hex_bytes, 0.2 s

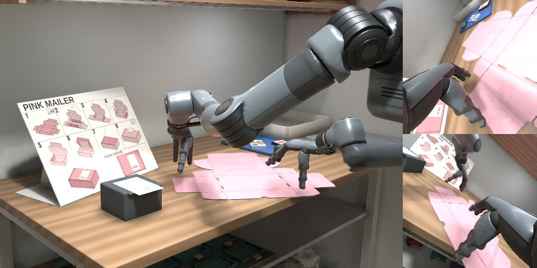R 248 419 1308, -29 93 24, -64 -37 67, 96, tips 17 -13 122, 29 106 123, 6 107 125, -18 107 121. L -49 435 1425, -8 99 -7, -11 -8 -99, 96, tips 17 13 122, 29 -106 123, 6 -107 125, -18 -107 121. Base. Camera 1292, 0 23 97, 100 -1 0

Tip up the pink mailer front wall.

7C17E98F88008008000008008008008008008008008008008008008008247F48E2800800800000800800800800800800800800800800800800800800800
